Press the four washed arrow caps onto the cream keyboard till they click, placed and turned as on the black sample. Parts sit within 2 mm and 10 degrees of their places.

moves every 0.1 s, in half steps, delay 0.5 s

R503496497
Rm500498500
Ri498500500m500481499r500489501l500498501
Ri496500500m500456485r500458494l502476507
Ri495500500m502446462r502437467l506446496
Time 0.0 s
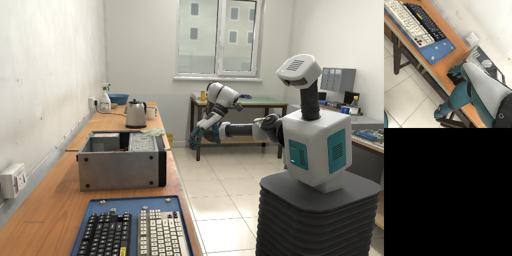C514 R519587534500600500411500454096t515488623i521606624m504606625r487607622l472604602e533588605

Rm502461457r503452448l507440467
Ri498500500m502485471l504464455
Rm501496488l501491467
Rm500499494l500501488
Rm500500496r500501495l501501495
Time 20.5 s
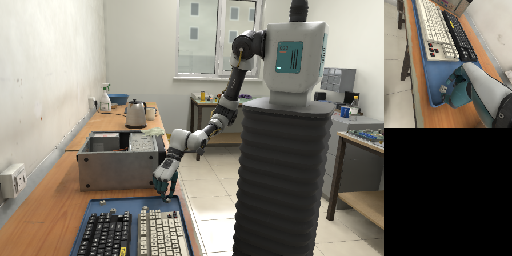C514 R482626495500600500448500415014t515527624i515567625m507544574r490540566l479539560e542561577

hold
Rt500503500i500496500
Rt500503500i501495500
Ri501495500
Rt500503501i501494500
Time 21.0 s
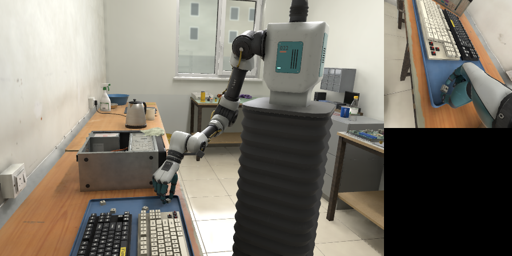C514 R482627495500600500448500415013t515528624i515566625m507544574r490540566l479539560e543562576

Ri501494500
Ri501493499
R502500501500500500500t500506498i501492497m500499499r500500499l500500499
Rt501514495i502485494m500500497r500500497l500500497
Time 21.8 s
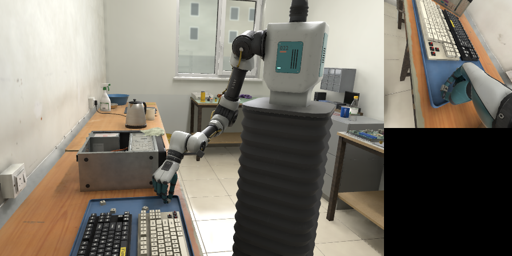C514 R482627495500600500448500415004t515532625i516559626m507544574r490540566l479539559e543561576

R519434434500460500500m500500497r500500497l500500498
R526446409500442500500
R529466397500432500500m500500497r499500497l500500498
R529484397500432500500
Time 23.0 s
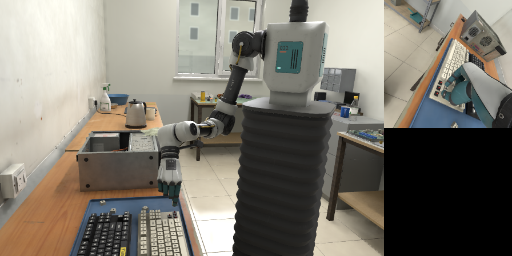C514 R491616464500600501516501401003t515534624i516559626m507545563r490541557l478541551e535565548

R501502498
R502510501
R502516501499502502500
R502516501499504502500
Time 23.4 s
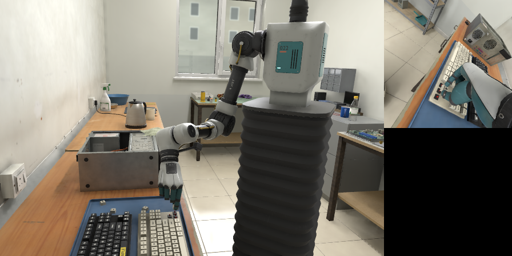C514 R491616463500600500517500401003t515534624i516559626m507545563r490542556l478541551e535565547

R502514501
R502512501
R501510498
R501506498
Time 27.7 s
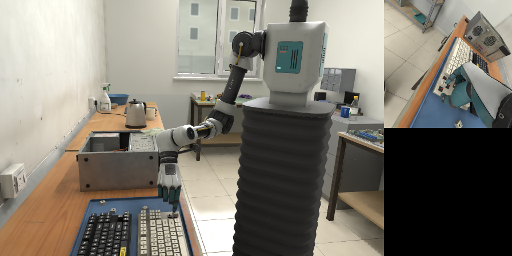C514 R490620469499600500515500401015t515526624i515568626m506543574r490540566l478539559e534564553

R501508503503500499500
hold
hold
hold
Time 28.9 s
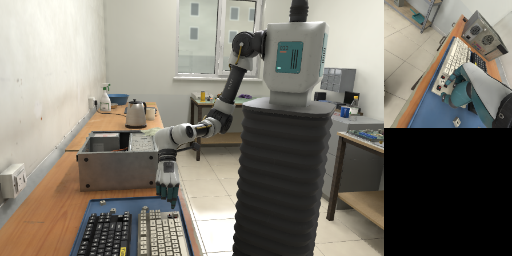C514 R483614471500600500504500400000t516536622i517556622m506543572r490540564l479539557e531563555

R370508535501562503500
R372512534501560503500
R380516531501558503500
R395520529501550503500
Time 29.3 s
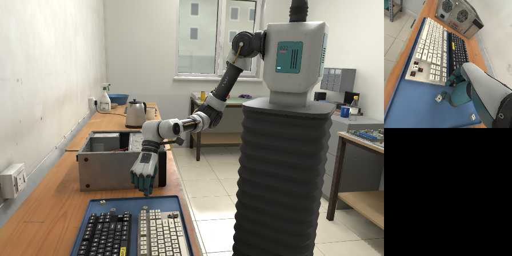C514 R461613477501600500470500405010t515529624i515564625m506543573r490540565l479539559e520558559

R422524522501538503500
R452522513499524502500
R480514504499512502500
hold
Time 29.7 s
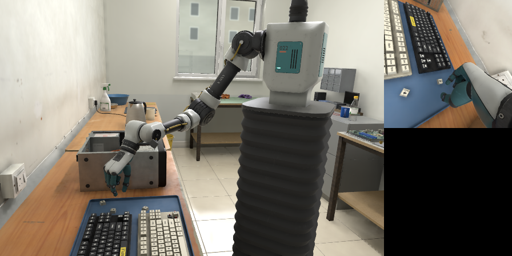C514 R432616484501600500431500428012t515527624i515566626m507543574r490540566l479539559e511554552

hold
R504496500502500501500
hold
hold
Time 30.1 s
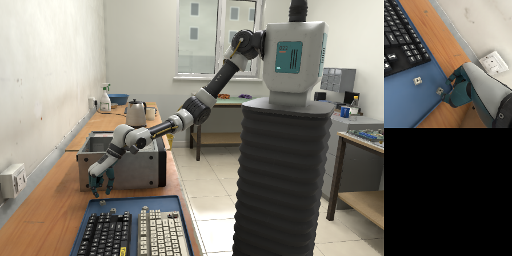C514 R423620487500600499421500439012t515527624i515566626m507543574r490540566l479539559e508552544

R504506502
R504514502
R506520501
R504520500
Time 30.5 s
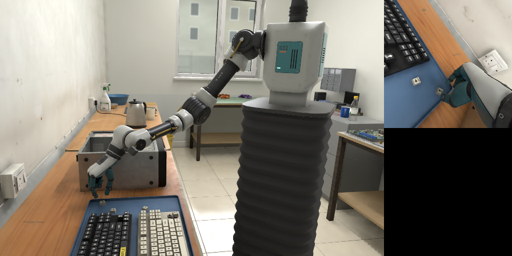C514 R423620487500600500421500439012t515527624i515566626m507543574r490540566l479539559e508552544

R504520502
R504514502
R504508500
R503504499
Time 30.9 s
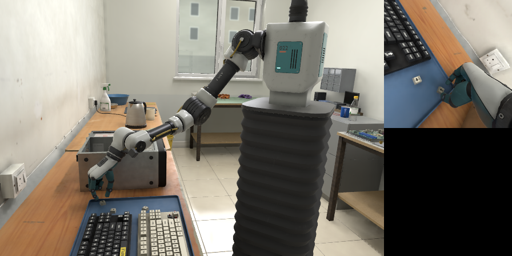C514 R423623487500600500421500439012t515527624i515566626m507543574r490540566l479539559e508552542

hold
hold
hold
hold
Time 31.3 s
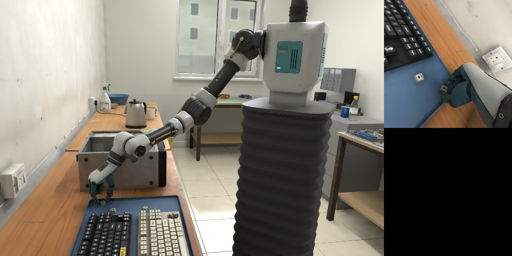C514 R424627487500600500421500439012t515527624i515566626m507543574r490540566l479539559e508552540

Rt500505500i500495500
hold
Rt500505500i501494500
Rt500504500i501493499
Rt500504500i501492499
Rt500501500i500496499
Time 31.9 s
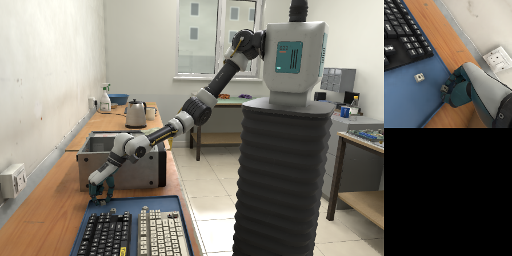C514 R424627487500600500421500439009t515530624i515564626m507543574r490540566l479539559e508552540

Rt501508497i502490497m500500499r500500499l500500499
Rt502515495i503484494m500500497r500500497l500500497
R504494502t502519493i503481492l501500497
R507478499500504500500m500500497r500500497
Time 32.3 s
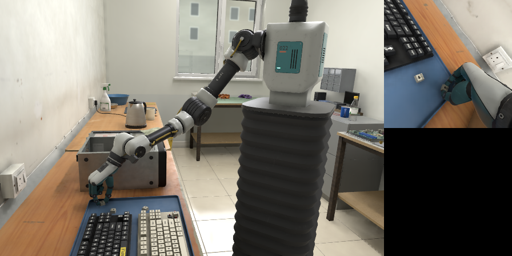C514 R423627487500600500421500439004t515533625i515561626m507543574r490540566l479539559e508552540

R515458496500510500500t502519493i503482493m500500497r500500497l501501498
R534448487500528500500m500500497l501501498
R553450480500548500500m500500497r500500497l500500498
R570460472500562500500m500500497l500500498
R575468470500570500500m500500497r500501497l500500498
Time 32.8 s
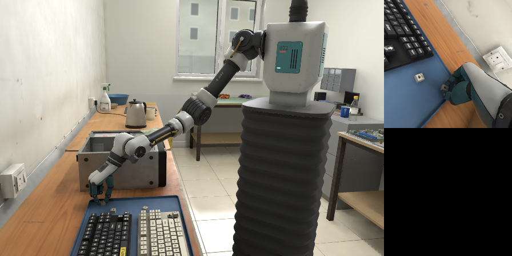C514 R424626487500600500420500440002t515534624i516559625m507544571r490540563l479539556e509552541

R580476468500574500500
R578480467500574500500m500500497l500501498
R578484467502572501500r499501499
R580488468502574501500
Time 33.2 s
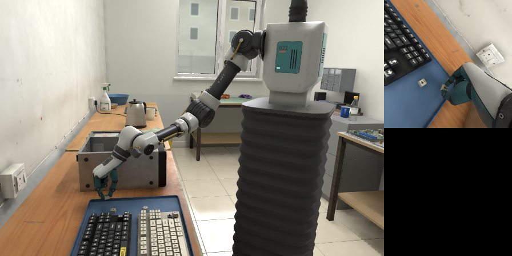C514 R431618484500600500409500459002t515534624i516559625m507544568r490540560l479540554e517557544

R578490467500574500500m500501499r500501499l500501499
R580492468501574498500
R580494468501574498500
R580498468501574498500r499501499
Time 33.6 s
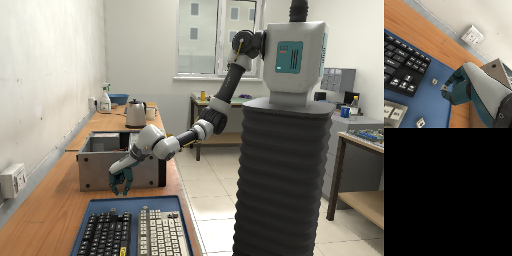C514 R448614478500600499401500514002t515534624i516559625m507544564r490541557l478541551e529562533

R580500468501574498500
R580500468503572499500
R575502470503566499500
R567506473501562498500
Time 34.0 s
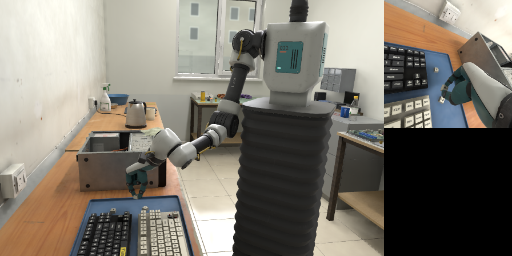C514 R462613473500600499417500555003t515534624i516559625m507545563r490542556l478542551e537559518

R553510480500548500500
R537512486500532500500
R520508494501516498500
hold
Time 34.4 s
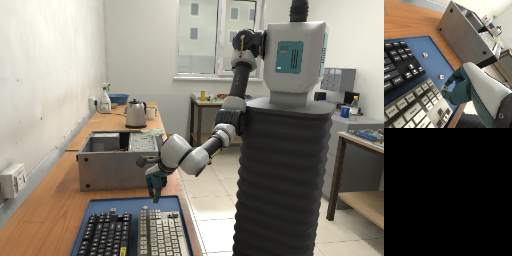C514 R479613466499600500458500591003t515534624i516559625m507545563r489543556l478542551e540553504

R502496501498502499500
R502496501
hold
R503500499
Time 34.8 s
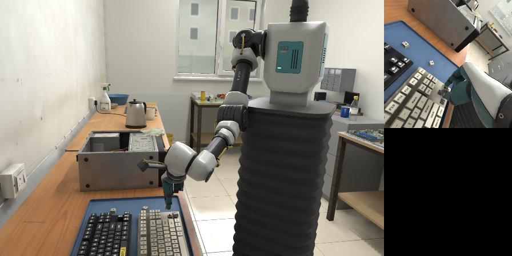C514 R486616463500600501482499598003t515534624i516559625m507545563r489543556l478542551e539549498

R504510502500502500500
R504516502
R504520502500502500500
R502516501500502500500
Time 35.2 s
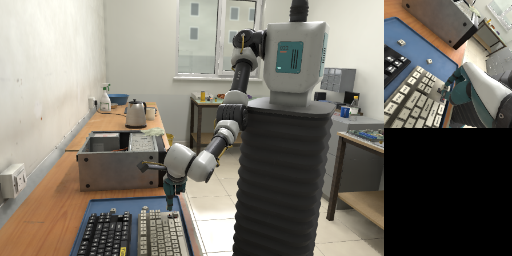C514 R486616463500600500483500599003t515534624i516559625m507545563r489543556l478542551e539549498

R502512501
R502508501
R502508501
R502508501
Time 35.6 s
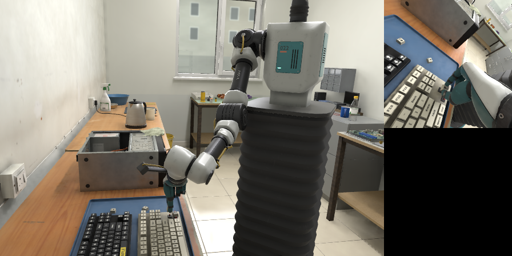C514 R487619463500600500484500599003t515534624i516559625m507545563r489543556l478542551e538548497

R502506501
R502506501
R502508501
R502510501
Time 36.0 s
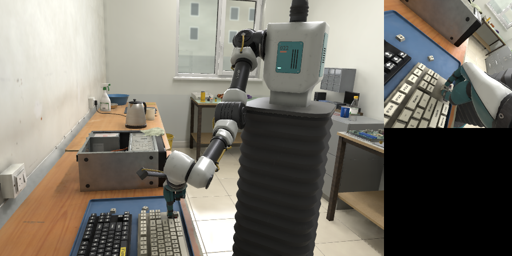C514 R487622463500600500485500599003t515534624i516559625m507545563r489543556l478542551e537546496

hold
hold
R504504502t503514495i503484495
R504502502t501505498i501494498
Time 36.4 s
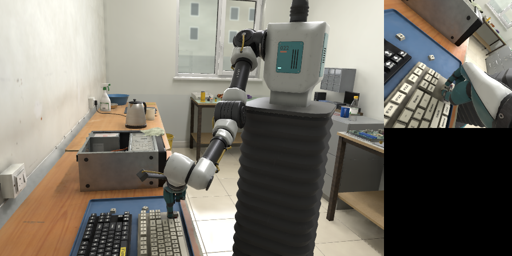C514 R487623463500600500485500599003t515535624i516560625m507545563r489543556l478542551e536545495

R504500502t500499500i500501500
R502496501t500497500i500503500
R501480503t500496500i499505500
R498462510500496500500t500494500i499506499m500500502r500498503l500499501
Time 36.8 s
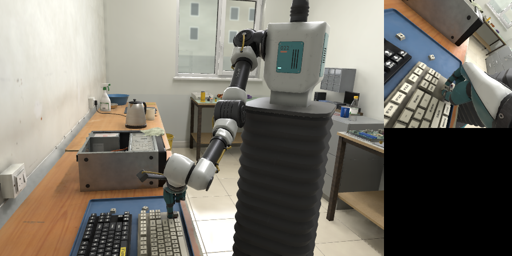C514 R487623463500600500485500599003t515534624i516560626m507545563r489543556l478542551e536545495

R484452535499484502500i499504500m500499507r500498506l501498505
R470454561499470502500t500498500m500499505r500499505l500498504
R457464586500460500500m500498505l501499505
R449472598500454500500m499499504r500500502l501499504
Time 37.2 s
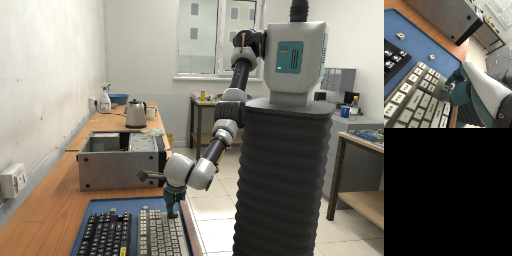C514 R486622463500600500485500599008t514531624i515563626m507545563r489543556l478542551e537547496

R449482593502456501500l501499504
R456488583502460501500m500500502r500500502l500500502
R468492560502470501500m500501502r500500502l500500501
R479496541502480501500r500500502
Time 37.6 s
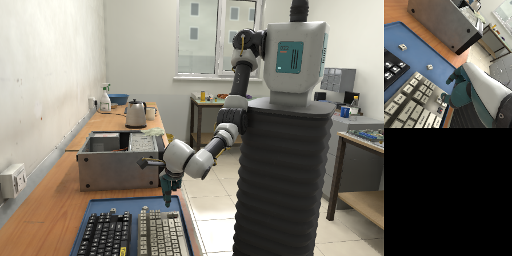C514 R481614473500600499468501595013t514527624i515568626m507543569r490541561l478540555e541557510

R491496520t501500501r500500502
Rm500501501
R503498499499500502500
hold
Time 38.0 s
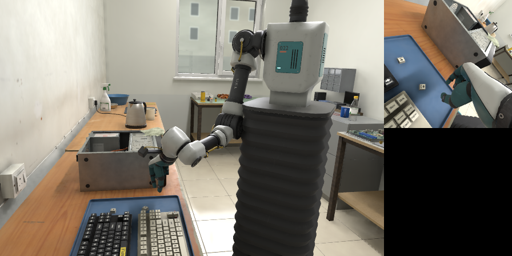C514 R472612490501600500444500583013t514527624i515568626m506542572r490541564l478539559e540564528

hold
B503500504
B511499517
B522499534
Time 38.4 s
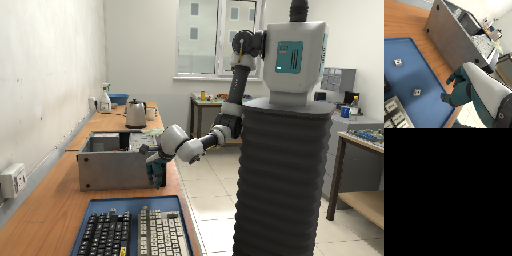C514 R470612492500600500440500580014t515527625i515568626m506544574r490541566l478539559e540564531

B532499549
B539499559
R499500493 B540498561
B536498556
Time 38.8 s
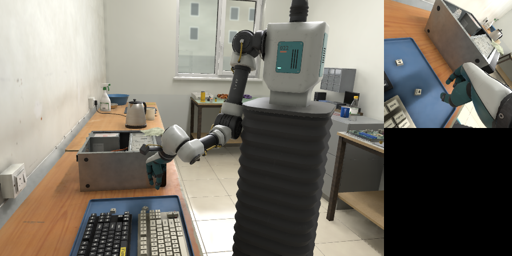C514 R471611487499600499438500578013t515527625i515568626m506544574r490541566l478539559e539564529

R506494507500500500500 B529499545
B518500528
B507500512
hold
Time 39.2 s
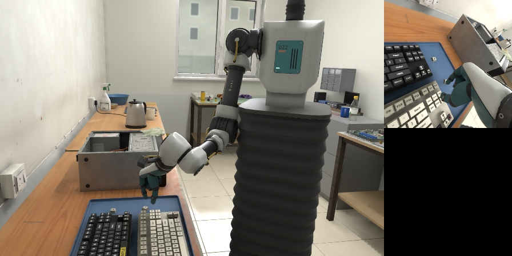C514 R470612455500600500427500568013t515527625i515568626m506544574r490541566l478539559e532564506

hold
hold
hold
hold
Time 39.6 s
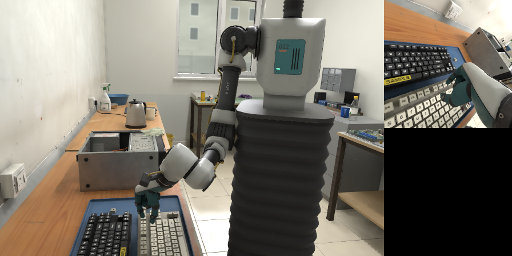C514 R473612437500600500421500561013t515527625i515568626m506544574r490541566l478539559e530565494

hold
hold
hold
R489498515500492500500
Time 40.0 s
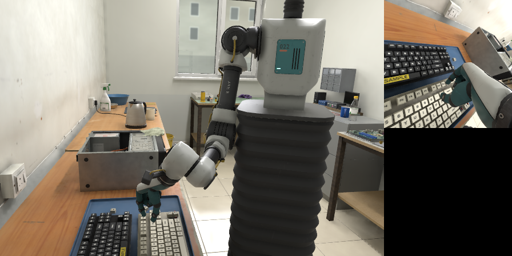C514 R473612437500600500421500561013t515527625i515568626m506544574r490541566l478539559e529564494

R474498528500484500500
R454500549500474500500
R441504563500464500500
R425506578500456500500
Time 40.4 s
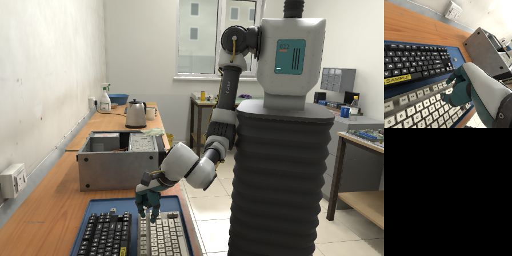C514 R473612437500600500421500561013t515527625i515568626m506544574r490541566l478539559e529564493

R420506584499452502500
R416508589499450502500
R419512586500452500500
R426514576500456500500
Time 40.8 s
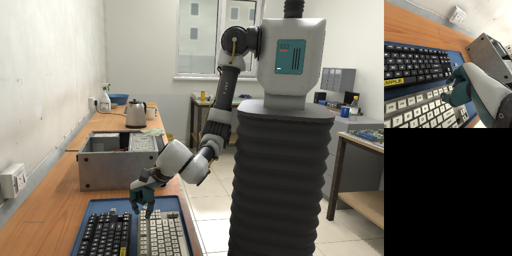C514 R464612446500600500412500547013t515527625i515568626m506544574r490541566l478539559e523565506

R437516566500462500500
R454518547500472500500
R472520529500482500500
R488512512
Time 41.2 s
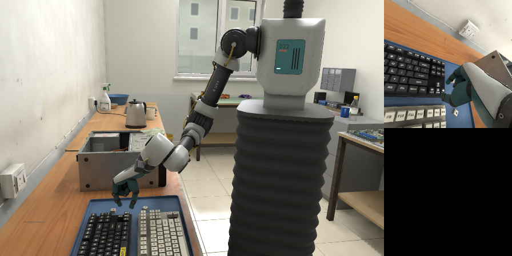C514 R446615465500600500401500512013t515527625i515568626m506544574r490541566l478539559e506558532

hold
hold
hold
hold
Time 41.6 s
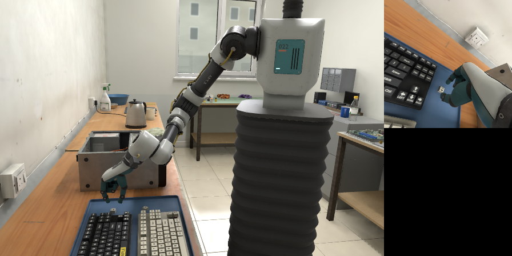C514 R437619473500600500400500494013t515527625i515568626m506544574r490541566l478539559e496547545

hold
R502498496
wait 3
R501506498500498500500
R501514498
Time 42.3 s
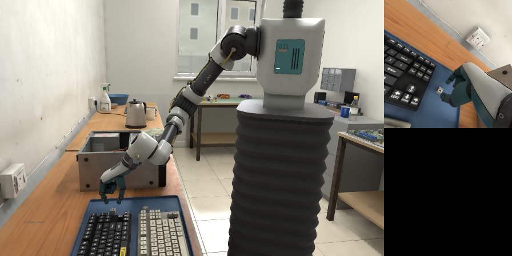C514 R437620474500600500400500494013t515527625i515568626m506544574r490541566l478539559e496547545

R501522498
R501522498
R502520496499498502500
R503516499
